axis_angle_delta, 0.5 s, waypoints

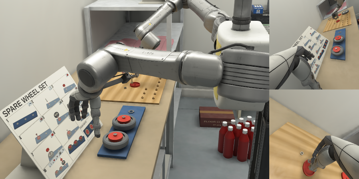R 553 -343 63, 2 0 -100, 97 -26 2, 0, tips 18 40 122, 19 58 124, 7 49 68, -11 46 60. L 501 443 231, 0 0 -100, -71 70 0, 104, tips 9 10 133, 25 -112 135, 6 -113 135, -11 -113 131. Base. Camera 186 1227 708, 20 -89 -41, -98 -20 -4

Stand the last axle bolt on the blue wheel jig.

right position: -2.2 10.5 0.0; rotation: -0.02 -0.02 1.00 5.0; thumb: -0.1 0.7 -0.3; index: 0.1 -0.7 -0.3; middle: 0.0 -0.1 0.1; ring: 0.0 0.0 0.0
left position: 0.0 0.0 0.0; rotation: -0.98 -0.18 -0.03 0.1
base: 0.0 0.0 0.0
